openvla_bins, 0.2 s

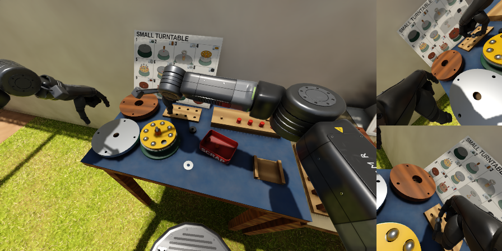R -81 -70 588, 1 62 79, -26 -76 60, 6, tips 18 31 107, 18 60 109, 6 44 67, -10 41 60, -21 41 54. L -345 -51 527, 2 65 76, -39 70 -60, 56, tips 15 2 125, 15 -95 125, 7 -43 75, -10 -41 66, -21 -39 60. Base. Head 6 40. Camera 465, -1 -65 -76

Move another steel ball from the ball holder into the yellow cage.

128 152 99 128 137 139 0 128 129 128 129 127 128 128 129 127 127 129 127 128 129 127 128 128 128 128 128 128 149 128 128 128 128 128 128 128 128 128 128 128 128 128 128 128 128 128 128 128 128
